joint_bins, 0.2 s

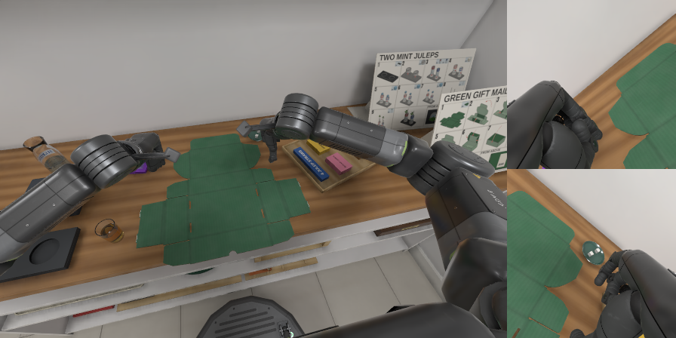R joints 67 42 -66 113 41 -84 61, 509 -151 947, 4 0 -100, 100 3 4, 39, tips 16 7 121, 16 79 111, 6 44 75, -10 40 66, -21 39 60. L joints 54 42 -55 119 26 -81 56, 514 151 953, 23 -2 -97, -97 8 -23, 0, tips 21 -44 81, 17 -47 124, 6 -44 75, -10 -40 66, -22 -39 60. Torso joints 298. Base. Head -12 48. Camera 87 -16 1384, 63 -14 -77, -21 -98 1

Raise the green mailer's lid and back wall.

122 124 125 119 122 132 131 75 129 134 121 128 128 128 128 128 128 128 128 128 128 128 128 117 127 124 122 106 145 133 0 128 128 128 128 128 128 128 128 128 128 128 128 128 128 128 128 128 128 128 128 128
